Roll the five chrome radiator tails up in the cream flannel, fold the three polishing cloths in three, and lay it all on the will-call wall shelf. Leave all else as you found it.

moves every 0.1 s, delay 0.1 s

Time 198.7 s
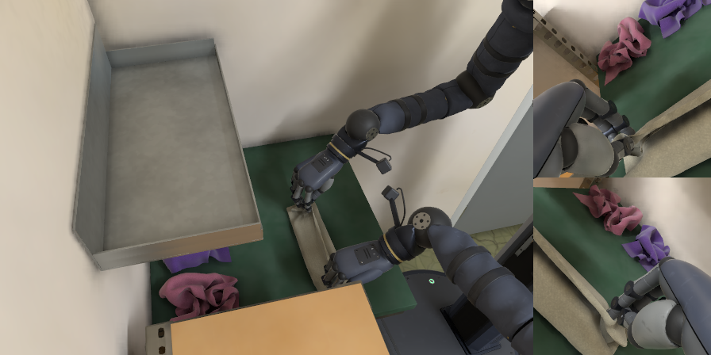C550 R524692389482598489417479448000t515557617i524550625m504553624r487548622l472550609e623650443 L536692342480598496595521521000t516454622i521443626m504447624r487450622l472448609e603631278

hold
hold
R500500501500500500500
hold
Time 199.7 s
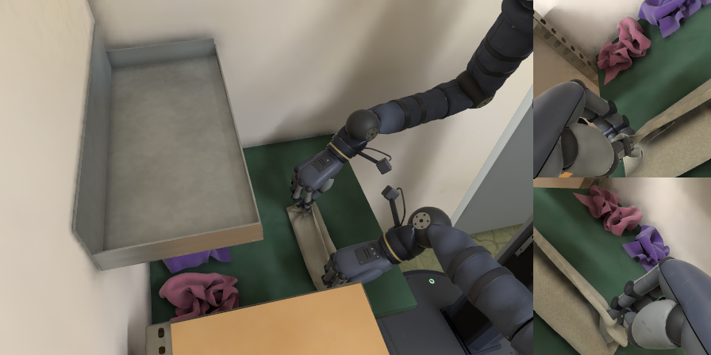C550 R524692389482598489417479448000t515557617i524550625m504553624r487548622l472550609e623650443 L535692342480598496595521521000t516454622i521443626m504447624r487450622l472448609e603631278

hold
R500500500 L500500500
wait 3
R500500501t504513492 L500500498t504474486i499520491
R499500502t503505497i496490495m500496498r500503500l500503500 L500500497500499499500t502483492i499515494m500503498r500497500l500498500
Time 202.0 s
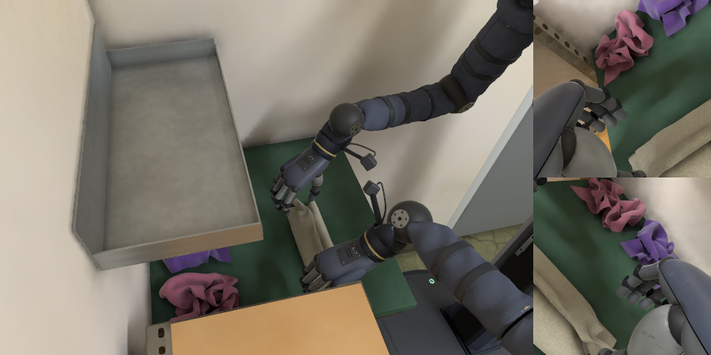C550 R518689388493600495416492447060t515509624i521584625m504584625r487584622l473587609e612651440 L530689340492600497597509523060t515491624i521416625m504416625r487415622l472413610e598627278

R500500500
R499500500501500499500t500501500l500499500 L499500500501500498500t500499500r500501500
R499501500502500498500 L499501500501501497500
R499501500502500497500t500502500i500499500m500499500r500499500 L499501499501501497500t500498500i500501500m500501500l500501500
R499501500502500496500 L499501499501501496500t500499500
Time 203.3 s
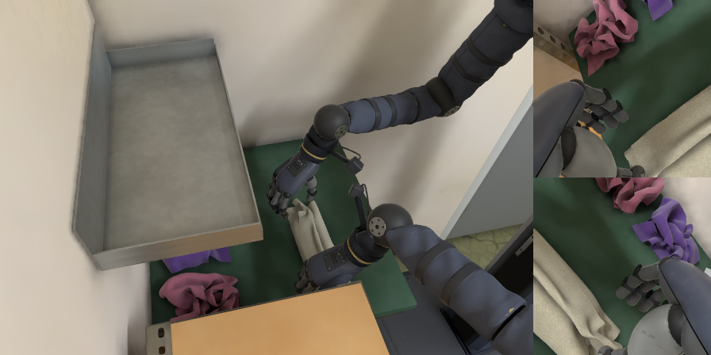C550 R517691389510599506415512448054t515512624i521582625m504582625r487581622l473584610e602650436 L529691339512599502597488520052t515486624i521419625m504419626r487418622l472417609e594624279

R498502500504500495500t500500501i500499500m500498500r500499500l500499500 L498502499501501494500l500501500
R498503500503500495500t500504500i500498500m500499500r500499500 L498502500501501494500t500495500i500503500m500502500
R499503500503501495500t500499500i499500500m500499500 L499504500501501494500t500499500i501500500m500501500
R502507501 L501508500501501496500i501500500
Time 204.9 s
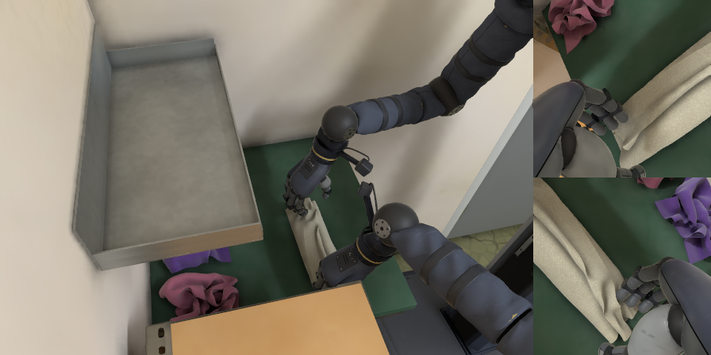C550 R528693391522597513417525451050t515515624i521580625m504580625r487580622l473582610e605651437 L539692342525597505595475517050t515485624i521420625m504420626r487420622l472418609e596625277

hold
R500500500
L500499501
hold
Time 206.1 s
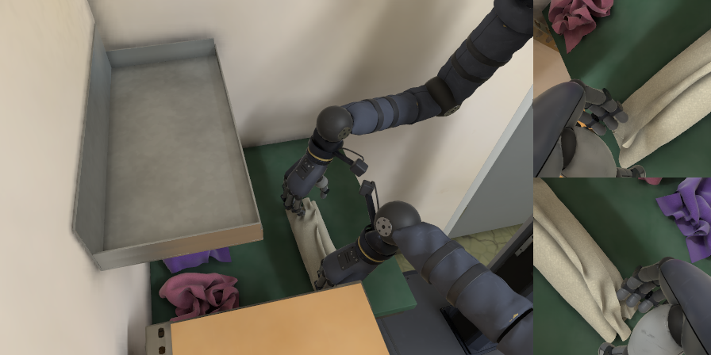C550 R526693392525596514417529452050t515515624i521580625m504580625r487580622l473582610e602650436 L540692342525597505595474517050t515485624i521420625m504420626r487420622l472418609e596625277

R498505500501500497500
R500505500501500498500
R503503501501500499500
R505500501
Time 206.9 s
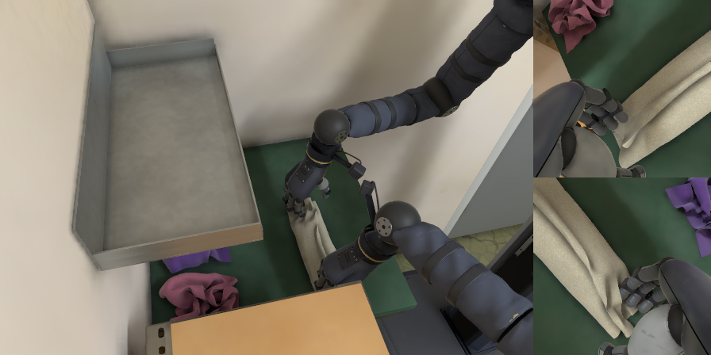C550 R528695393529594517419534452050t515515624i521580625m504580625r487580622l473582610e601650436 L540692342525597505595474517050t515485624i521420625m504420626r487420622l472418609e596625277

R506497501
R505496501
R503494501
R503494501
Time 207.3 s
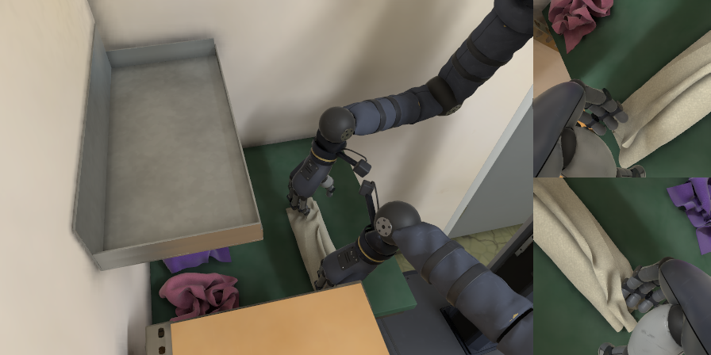C550 R530694393529594517419534452050t515515624i521580625m504580625r487580622l473582610e603650437 L540692342525597505595474517050t515485624i521420625m504420626r487420622l472418609e596625277

R503494500
R503494500
R502494501500500501500
R501494501499500502500
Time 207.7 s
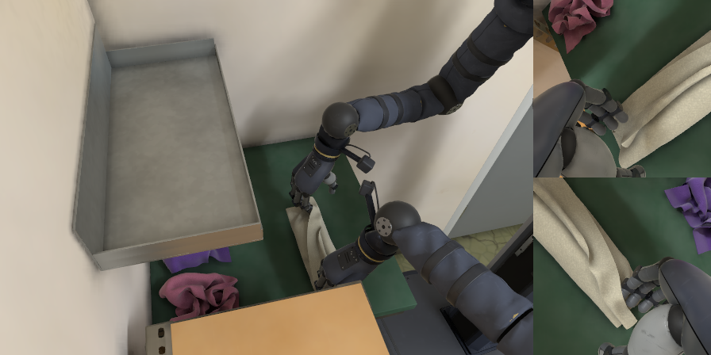C550 R532691393529594517419534452050t515515624i521580625m504580625r487580622l473582610e604650438 L540692342525597505595474517050t515485624i521420625m504420626r487420622l472418609e596625277

R501495500
R501496500
R501497500
R501498500499500501500
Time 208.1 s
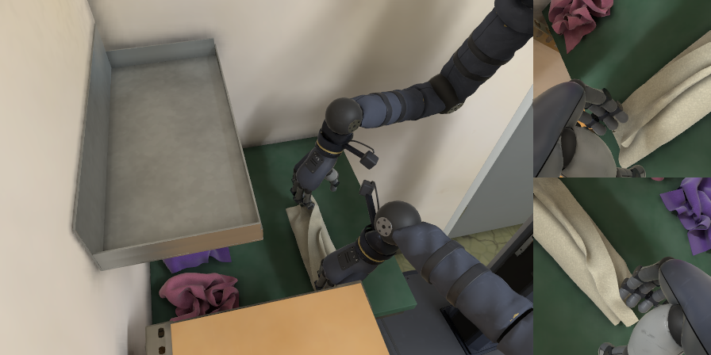C550 R532689394527595516418532452050t515515624i521580625m504580625r487580622l473582610e604650439 L540692342525597505595474517050t515485624i521420625m504420626r487420622l472418609e596625277

hold
hold
hold
R499500500t500502500i500499500m500499500r500494500l500494500
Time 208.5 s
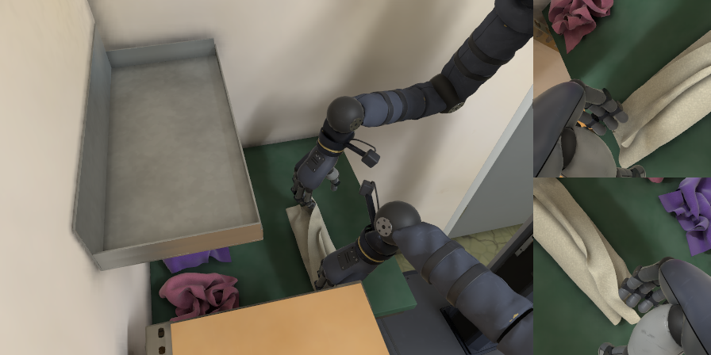C550 R532688394527595515418531452050t515515624i521580625m504580625r487580622l473582610e605650439 L540692342525597505595474517050t515485624i521420625m504420626r487420622l472418609e596625277

R499500499t500508500i500496500m500498500
R498501499t500504500i500495500m500495500r500496500l500497500
R498502499t500505500i500497500m500498500r500497500l500497500
R498502498t501515497i500492499m500495499r500496500l500496500
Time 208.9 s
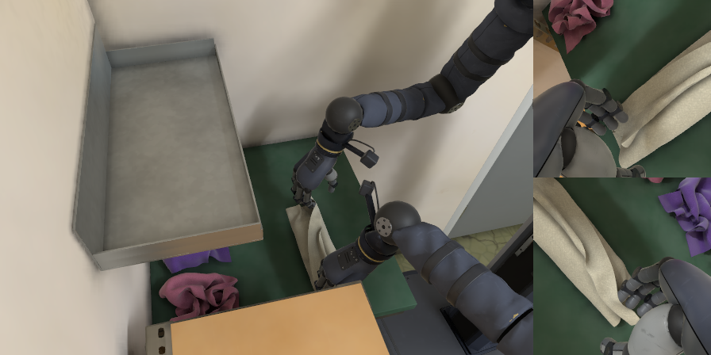C550 R532689393527595515418531452041t515520624i521576625m504576625r487575622l472577610e605650439 L540692342525597505595474517050t515485624i521420625m504420626r487420622l472418609e596625277

R498502498t500503500i500496500m500495500r500495500l500497500
R498502499t500502500i500496500r500495500l500496500
R498502499t499499502i500494501m500493501r500495500l500496500
R498502498i500496500m500495500r500495500l500496500
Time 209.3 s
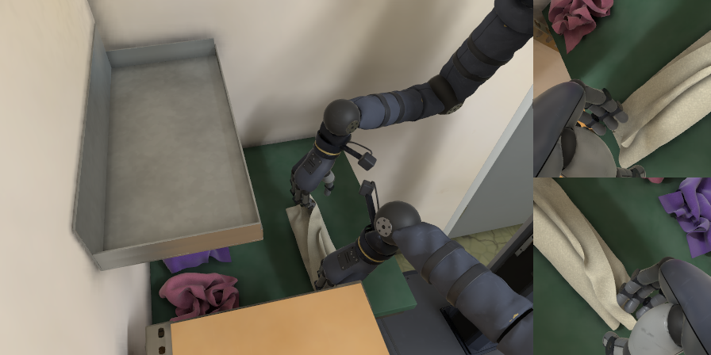C550 R531690393527595515418531452030t515526624i521571625m504571625r487569622l472573610e604650438 L540692342525597505595474517050t515485624i521420625m504420626r487420622l472418609e596625277

R498502498t500506500i500493500m500492500r500495500l500493500
R497502499i500495500r500495500
R497502499t500505500m500495500r500495500l500494499
R498502498t500503500i500495500m500495500r500495500l500493499
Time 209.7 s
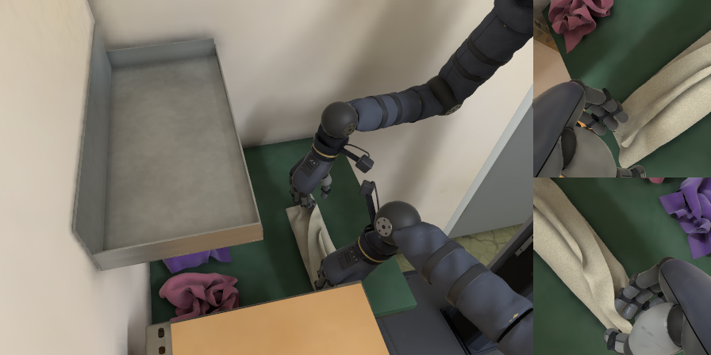C550 R529691392527595515418531452017t515531624i521563625m504563625r487563622l472565610e603650438 L540692342525597505595474517050t515485624i521420625m504420626r487420622l472418609e596625277

R498501498501500500500t500504500i500495500m500495500r500495500l500494500
R498501499t500505500i500494500m500495500r500495500l500495500
Ri500494500m500494500r500494500l500495500
Rt500504500i500494500m500494500r500494500l500495500
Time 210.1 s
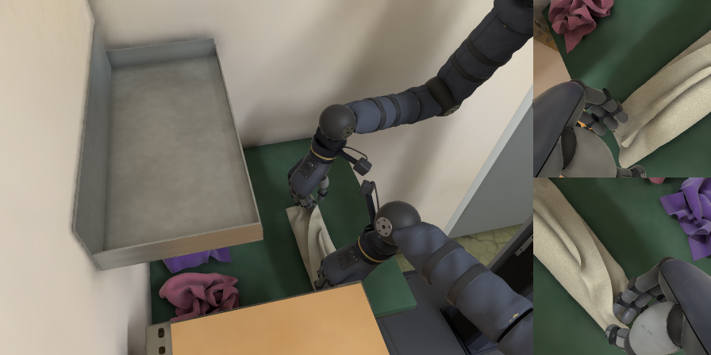C550 R529691392527595516418531452007t515536624i521557626m504557626r487557622l472558609e602650437 L540692342525597505595474517050t515485624i521420625m504420626r487420622l472418609e596625277

Rt500505500i500494500m500494500r500494500l501495500
Rt500505500i500494499m500494500r500494500l501495500
Rt500505500i500493499m500494500r500495500l501495500
Rt500507499l500496500
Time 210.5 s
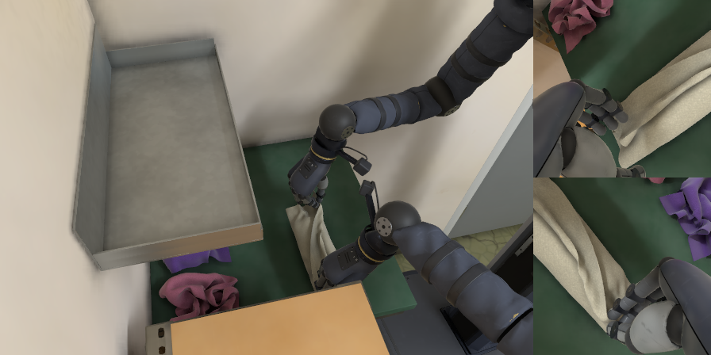C550 R529691392527595516418531452000t515538625i521552626m504550626r487549622l472552609e602650437 L540692342525597505595474517050t515485624i521420625m504420626r487420622l472418609e596625277

Rt500510497i499493498m500497498
Rt502525490i498487495m501493496
Rt504536482i497480491m501491494
Rt504538480i497478490m501491495
hold
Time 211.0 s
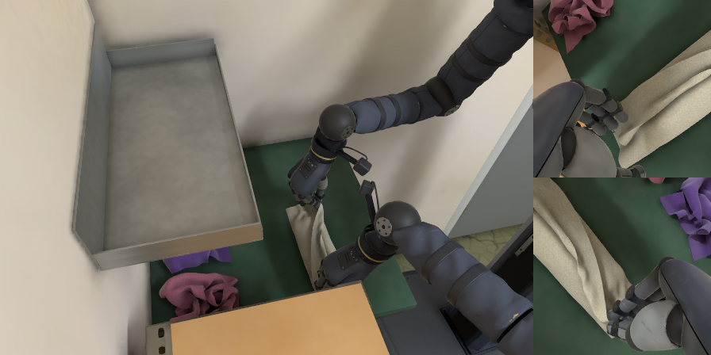C550 R529691392527595516418531452000t516540625i521550626m505547625r487547622l472549609e602650437 L540692342525597505595474517050t515485624i521420625m504420626r487420622l472418609e596625277

hold
hold
hold
R500499500499500500500 L500498500t500501500i500499500m500499500r500499500l500499500
R500499500498501500500 L498496501500501499500t500503500i500497500m500497500r500498500l500498500
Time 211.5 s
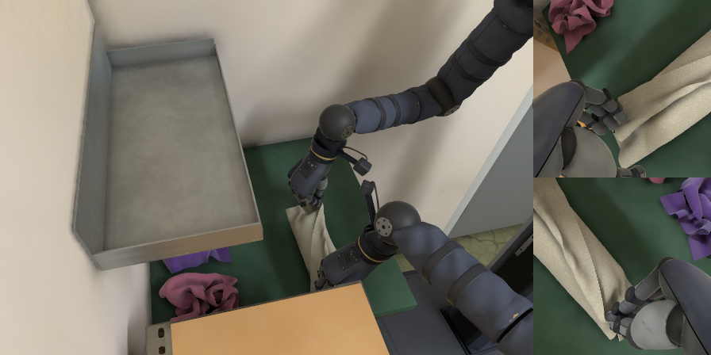C550 R529691392527595516418531452000t515545624i523548625m507545624r487547622l472549609e602650437 L540692342525597505595474517050t515485624i521420625m504420626r487420622l472418609e596625277

R500498500497501500500 L497494501500501498500
R500497500496501501500 L496493502500501498500t500504500i500497500m500497500r500497500l500497500
R500497501496501501500 L494492502501502498500t500504500i500497500m500497500r500497500l501499501
R501497500495501501500 L493492503501502498500t500504500i500497500m500497500r500496500l500497500
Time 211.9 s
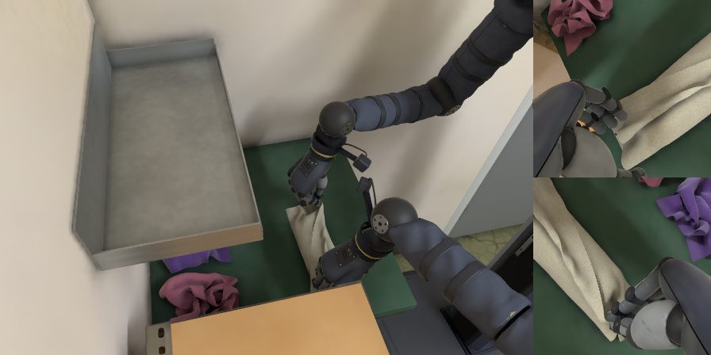C550 R528690391526596512417529452000t515544624i523548625m507545624r487547622l472549609e603650437 L539690342527596504595472516056t515488624i521418625m504417626r487418622l472415609e595624278

R500496500494501501500 L491495503500502498500t500505500i500496500m500496500r500495500l500497500
R500496500494501500500 L490499504500502498500l500496500
R500496501495501500500 L489501504500502498500t500505500i500495500m500495500r500495500l501497500
R500496500495501501500 L488502504500502498500
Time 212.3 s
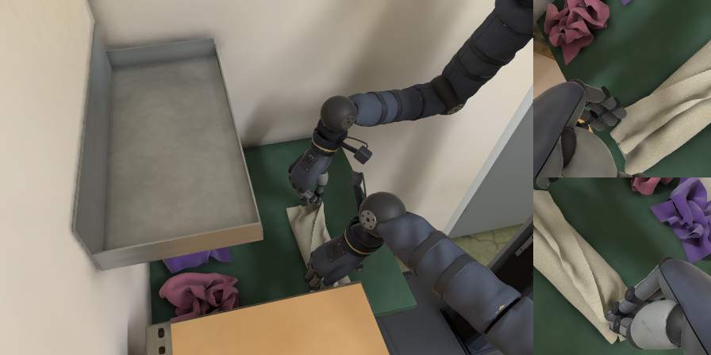C550 R529689391526597503416524451000t515544624i523548625m507545624r487547622l472549609e605650438 L535688344531595504594469512065t515493624i521413625m504413626r487412622l472411609e592622280

R500497500495501501500 L488502505501502498500t500506500i500494500m500494500r500494500l500495498
R501497500494501500500 L488502504501502499500t500504500i500496500m500496500r500497500
R501496500494501500500 L490504504500501499500t500504500i500497500m500496500r500497500
R500496501495501501500e505501498 L492507503
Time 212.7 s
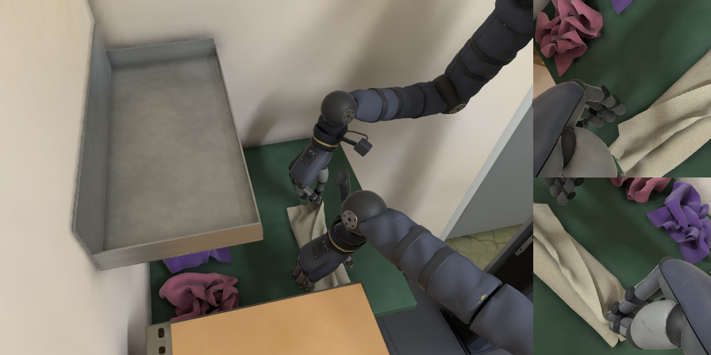C550 R529687391525597495415519451000t515544624i523548625m507545624r487547622l472549609e607651439 L530689346534594504594466509077t514499624i521407625m504407626r487406622l473408608e589621285

R500497500495501501500 L494508502500501500500m500499500
R500497500496501500500 L496508501
R500498500497500500500 L497506502
R500499500498500500500 L498505501
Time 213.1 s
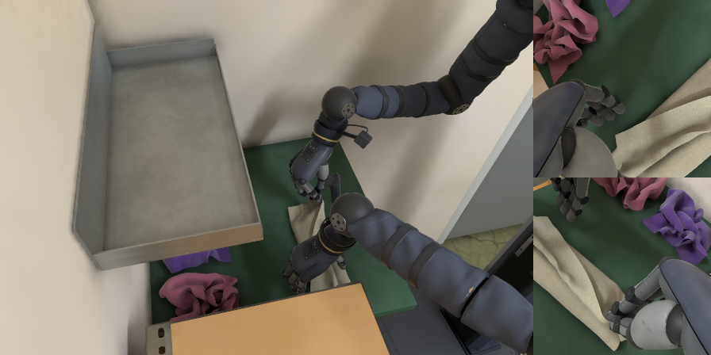C550 R529686391524596488414515451000t515544624i523548625m507545624r487547622l472549609e609651439 L527692347535594503593465508081t514501624i521406625m504406626r487405622l473406608e587621289

hold
R500500500499500500500
hold
hold
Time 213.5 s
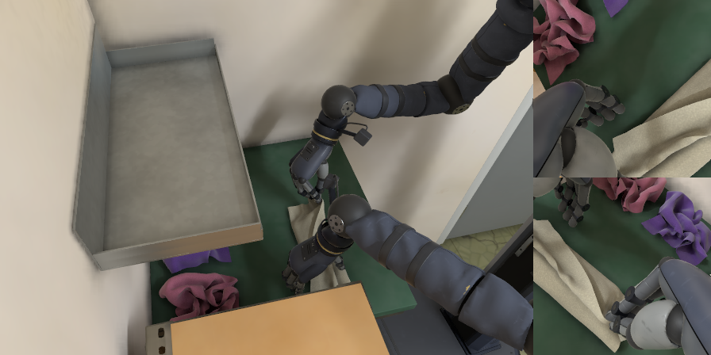C550 R528686391524596486414514450000t515544624i523548625m507545624r487547622l472549609e609651439 L526693347534594503593465508081t514501624i521406625m504406626r487405622l473406608e587622290

hold
L499500501
L499500502501501500500r500501500
L500500502502502500500t501495501i500502501m500501500
L500501502502502500500t501498500i500501500m500502500l500499500
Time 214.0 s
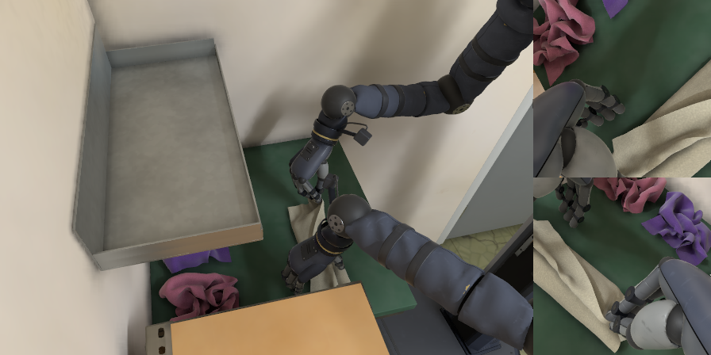C550 R528686391524596485414514450000t515544624i523548625m507545624r487547622l472549609e610651439 L526693348534594504594466507081t514501624i521406625m504406626r487406622l473406608e587622290

L500501503502503501500t501495501i500502500m500501500r500501500e499498499
L499501504503504501500t500500499m500502500r500502500l500501500
L499501504503504500500t500497500
L499501504504504500500t500491500i500504500m500504499r500502500l500502501
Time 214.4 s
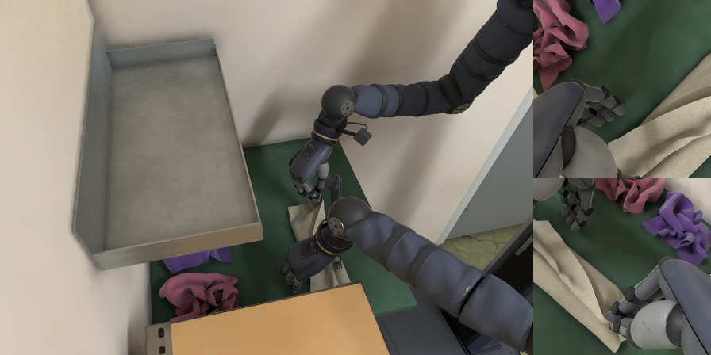C550 R528686391524596485414514450000t515544624i523548625m507545624r487547622l472549609e610651439 L526694349534594505594466502075t515497625i521408626m504407626r487407622l473406607e587621290

L499501505504504500500t500498500i500501500m500501500
L499502505504504500500t500493500i500504500m500503500r500502500
L500502505504504500500t500504499i500500499m500501500
L502501504503504500500
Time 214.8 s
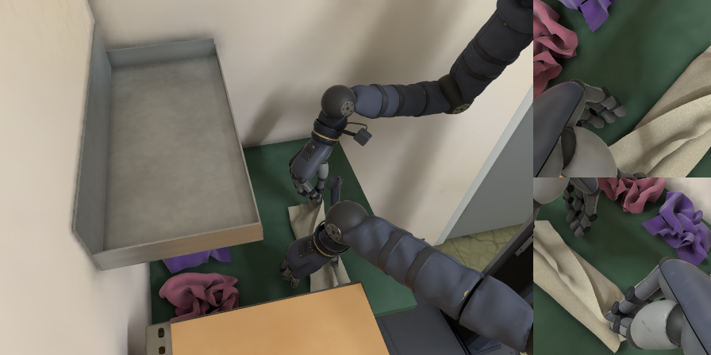C550 R528686391524596485414514450000t515544624i523548625m507545624r487547622l472549609e610651439 L525694351535593509594466494067t515492625i521411626m504410625r487409622l473408608e588622290

L508500504i500499500
L512499505t500501500i500501500m500501500r500502500l500501501
L514497503t500499500
L514494502t500497500i500503500m500503500r500503500l500503501
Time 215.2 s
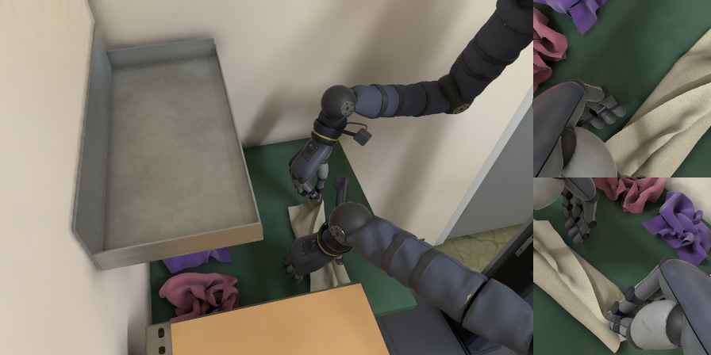C550 R528686391524596485414514450000t515544624i523548625m507545624r487547622l472549609e610651439 L528694353535593510594466490070t515495624i521411625m504411625r487410622l473409608e589623289

L512492499499499500500t500494500m500501500
L510491496498497500500t500496500i500503500m500503500r500502500l500504500
L508492494498496500500t500495500i500503500m500501500r500506500l500506500
L507493492498495500500t500491500i500506500m500504500r500507500l500506500
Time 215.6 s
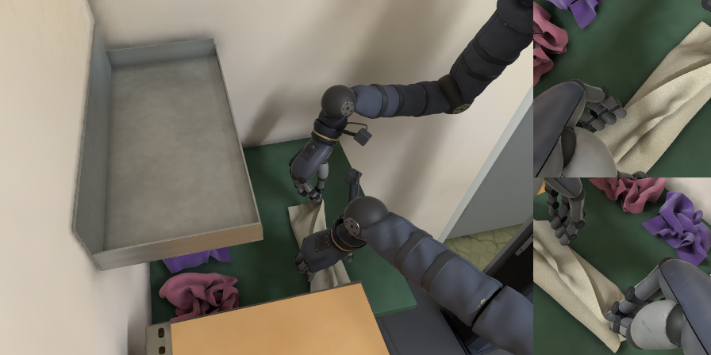C550 R528686391524596485414514450000t515544624i523548625m507545624r487547622l472549609e610651439 L533691353534594509594467492062t515491624i521414625m504413625r487413622l473412609e591623285

L507495492497495501500t500499500i500502500m500501500r500505500l500503500
L507497493497495501500t500495500i500504500m500502500r500499500l500498500
L506498494497495501500t500504500i500499500m500502500
L505498494497496501500t500502500r500498500l500498500e500498495
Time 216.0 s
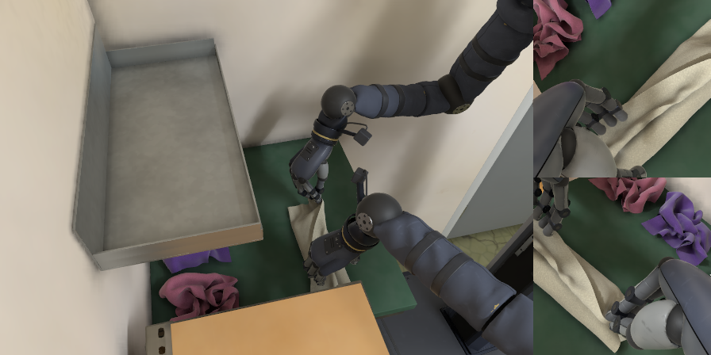C550 R528686391524596485414514450000t515544624i523548625m507545624r487547622l472549609e610651439 L536689349532594508595468501054t515486624i521418625m504416625r487419622l473417609e593624281

L504499495498497501500i500499500
L503499496499497500500
L503499497499498500500
L502499498499498500500
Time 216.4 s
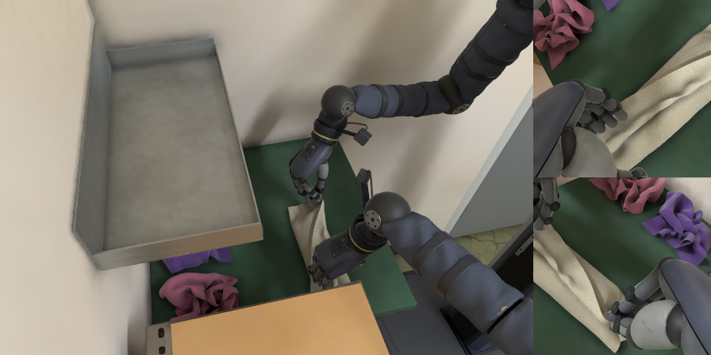C550 R528686391524596485414514450000t515544624i523548625m507545624r487547622l472549609e610651439 L538688347531595507595469507055t515488624i521418625m504418625r487417622l473415609e593623279

L502499499499499500500
hold
L500500500
hold
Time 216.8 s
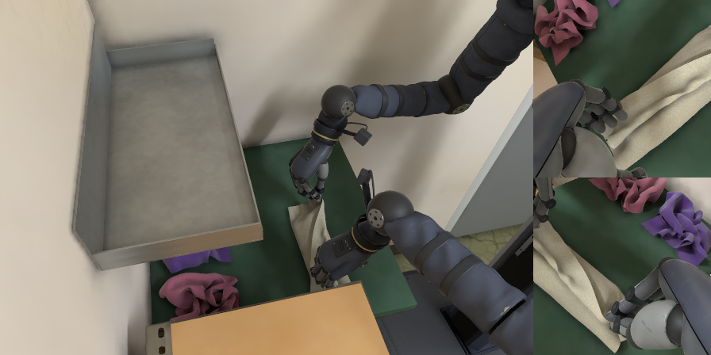C550 R528686391524596485414514450000t515544624i523548625m507545624r487547622l472549609e610651439 L539688347530595506595469509055t515488624i521418625m504418625r487417622l473415609e593623279

Lm500501500r500501500l500501500
L498499501
L496499502501501500500
R501500500499500500500 L494498503502501500500
R500500500498500500500 L493497503502501499500t500498500i500501500
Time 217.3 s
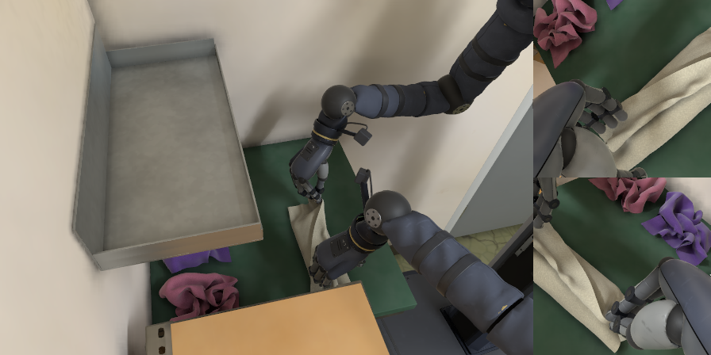C550 R528686391524596485414514450000t515544624i523548625m507545624r487547622l472549609e610651439 L538688347531595507595469508055t515488624i521418625m504418625r487418622l473416609e593623280

R500499500498500500500 L491497504503501499500t500499500
R500499500498499500500 L490497506504501499500r500501500l500501500
R500500501497499500500 L488496506504501499500i500501500m500501500
R500500501497500500500 L487496507504502499500t500499500m500501500
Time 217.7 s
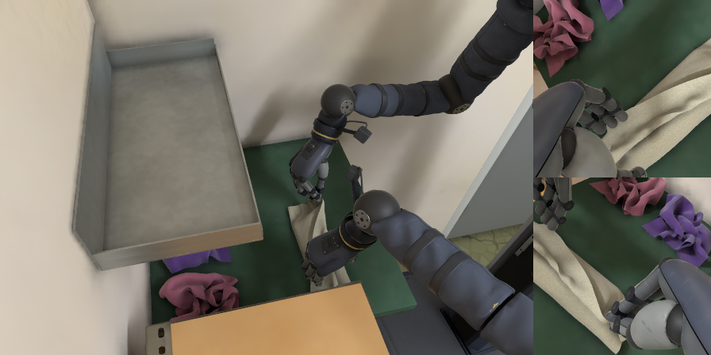C550 R528685391524595482415512449000t515544624i523548625m507545624r487547622l472549609e610651439 L534686350532594511594467505054t515487624i521419625m504418625r487418622l473417609e591622281

R500500501497500500500 L488497509503502499500m500501500
R500500500497500499500 L490499511503502500500
R501500501497500499500 L492501513503503500500
R500500501497499500500 L494503514502503500500t500499500i500501500r500501500
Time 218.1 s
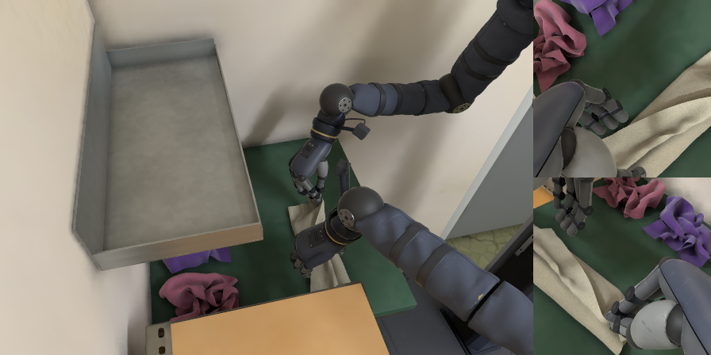C550 R528685391525594478415510449000t515544624i523548625m507545624r487547622l472549609e610651440 L529686354534593515594466500052t515486624i521419625m504419625r488419622l473417609e589622285

R500500500497499500500 L494503514502503500500t499500500m500501500
R500500501497500500500 L494503515502503500500
R501500501497500500500 L494503515502503501500
R501500500498500500500 L495503514502503500500t500499500l500501500
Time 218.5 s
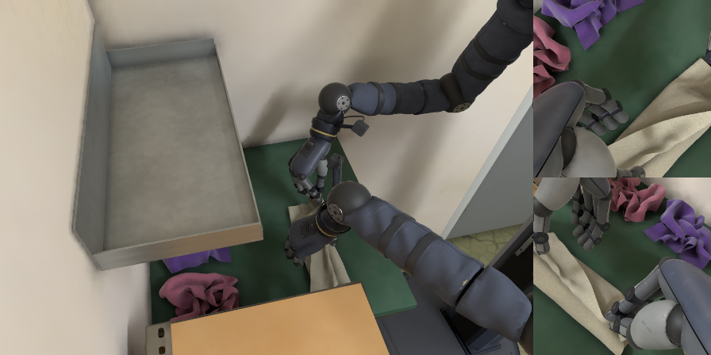C550 R528686391525593474415508448000t515544624i523548625m507545624r487547622l472549609e611651440 L526687361535592516594466494051t515486624i521420625m504420625r488419622l473417609e587622292

R501500500497499500500 L495503514502503500500e494496514
R501500500497499500500 L495503514501503500500e493493513
R501501501497500500500 L502505511501502500500e496497507
R501501501497501500500 L509506507
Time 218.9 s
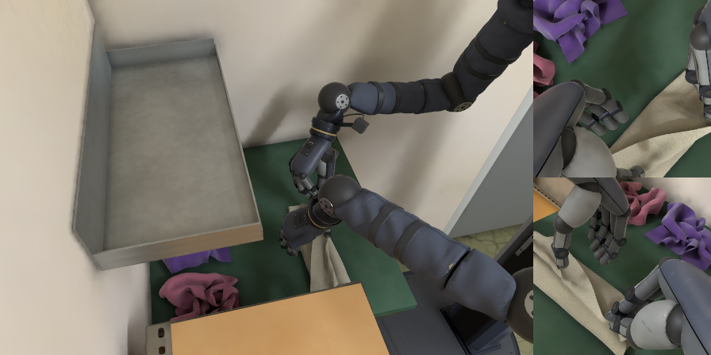C550 R529686391525592470416506446000t515544624i523548625m507545624r487547622l472549609e612650441 L524689367536592516593465489050t515485624i521420625m504420625r488419622l473418609e584620298

R502501501 L513505505
R503502500498500501500 L515504504500499501500
R503502500 L514501503500497500500
R502502501499500501500 L511497503500496500500
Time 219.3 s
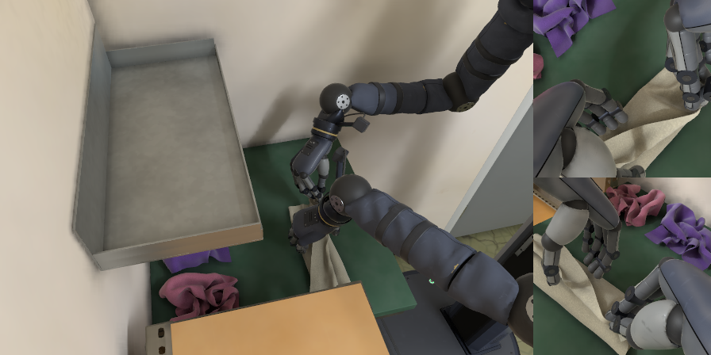C550 R530686391524591467415503447000t515544624i523548625m507545624r487547622l472549609e613651441 L530691369535592517594466490050t515485624i521420625m504420625r488419622l473418609e586622297

R502501501499500502500 L509496502500497500500
R502501500 L509497502500498500500
R502501500499500501500 L508497501500498500500
L505498500500498500500
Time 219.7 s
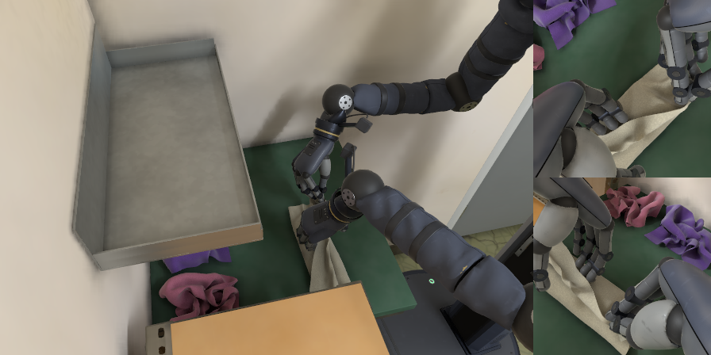C550 R530687391522591466415501447000t515544624i523548625m507545624r487547622l472549609e615651441 L534689370534592519594466494050t515485624i521420625m504420625r488419622l473418609e588623295

L502499501
hold
hold
hold
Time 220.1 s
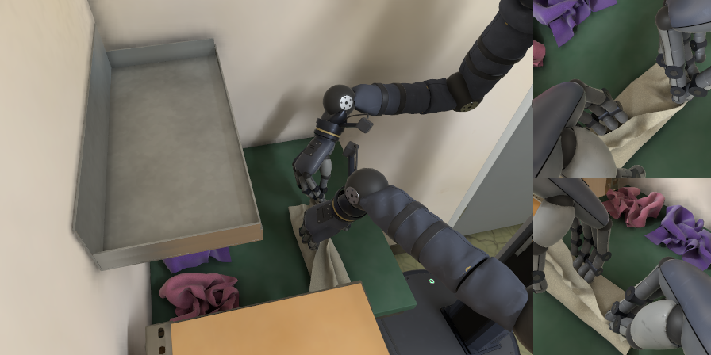C550 R530687391522591466415500447000t515544624i523548625m507545624r487547622l472549609e616651441 L535689370534592519594466496050t515485624i521420625m504420625r488419622l473418609e588624294

L503499499
L505499498501501500500
L507500498502501499500
L508500498502502499500
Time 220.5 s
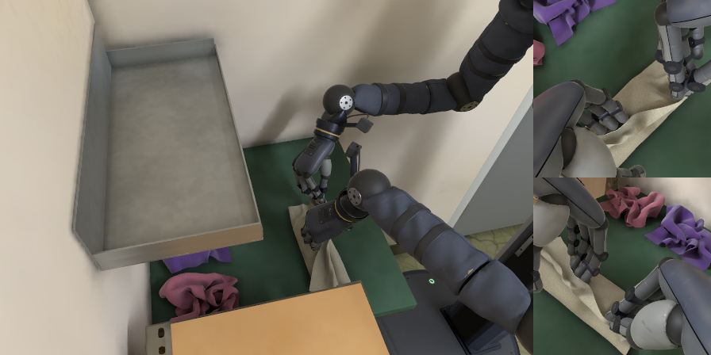C550 R531687391522591466415501447000t515544624i523548625m507545624r487547622l472549609e616651441 L536689370534592520594466494050t515485624i521420625m504420625r488419622l473418609e589624293

L508500495502502500500
L507501492502502500500
L506500491
L505500490501501499500
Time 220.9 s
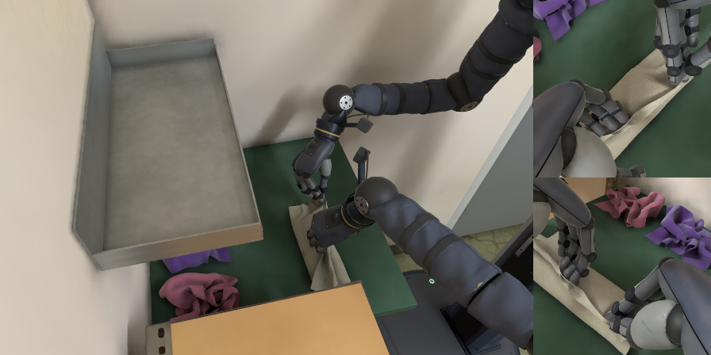C550 R530687391522591466415501447000t515544624i523548625m507545624r487547622l472549609e616651441 L539689368535591521594466491050t515485624i521420625m504420625r488419622l473418609e591625289

L504500489
L503501489500501500500
L503501490e502497489
L503501489
